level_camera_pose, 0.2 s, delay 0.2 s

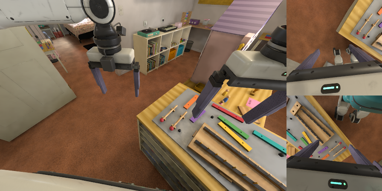R 220 233 144, 0 100 0, -99 0 13, 128. L -94 276 282, 0 100 0, 99 0 -13, 128. Base. Head 8 47. Camera 534, 0 73 69, 100 0 0
R555558286500600500401500513128 L476569321500600500599500487128 B500500500 E500500

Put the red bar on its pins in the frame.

R555558285500600500401500513128 L476569320500600500599500487128 B514500493
